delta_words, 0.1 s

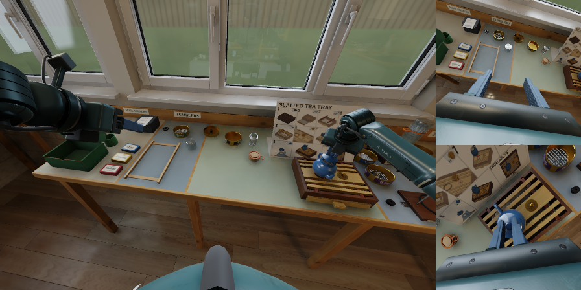R 460 428 473, 26 91 33, 79 0 -61, 15. L -229 209 328, 14 67 73, 98 -1 -18, 68. Base. Head 0 39. Camera 1412, 0 63 78, 100 0 0

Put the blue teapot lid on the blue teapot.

R left 1 down 8 tipaway 0 close 4 L right 0 E500500
